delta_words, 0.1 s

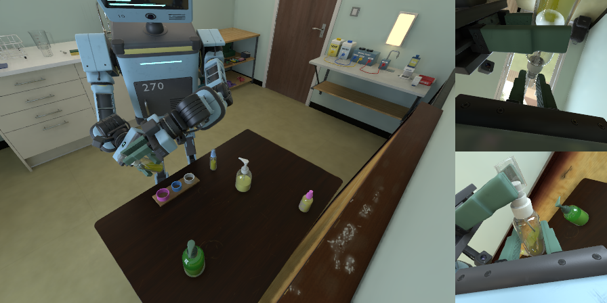R -202 441 436, 75 19 -64, -55 71 -43, 33. L -245 381 412, -80 43 -43, 52 11 -85, 19. Base. Camera 1545, 3 65 76, 100 -4 0

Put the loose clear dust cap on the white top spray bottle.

R away 1 tipaway 0 close 8 L right 3 down 3 away 2 tipaway 4 tipright 7 close 3 B500500500
